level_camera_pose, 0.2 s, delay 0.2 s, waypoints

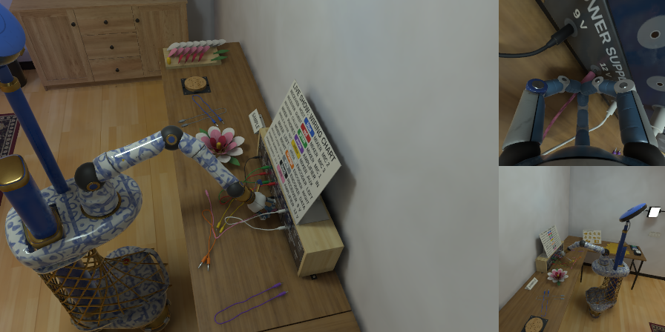R 169 1383 994, 65 75 13, 53 -32 -78, 1, tips 0 -9 134, 5 3 131, -7 6 134. Base. Camera 1430, 4 74 67, 100 -5 0
R542846498565575513553468422001t500500500i500500500m500500500 B500500500

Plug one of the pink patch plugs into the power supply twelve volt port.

R543846499565575514553468422000t500509494i493496495m512491490
